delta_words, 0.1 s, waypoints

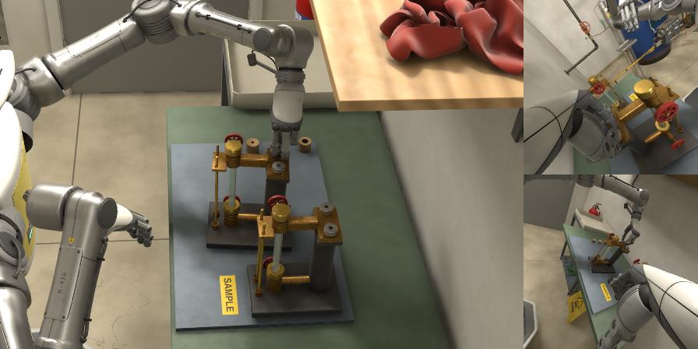R -220 1175 1030, 0 100 0, 70 0 71, 104, tips 9 -10 133, 25 112 135, 7 113 135, -11 113 131. L 100 1218 1393, 0 100 0, 1 0 100, 23, tips 15 -29 134, 25 -67 136, 4 -69 135, -11 -43 65. Base. Camera 1472, 3 68 73, 100 -5 0

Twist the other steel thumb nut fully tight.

R left 1 cw 1t500500500i500500500 L right 1 up 4 away 1 ccw 16 open 14t499506499i500489499m501493500r500500504 B500500500
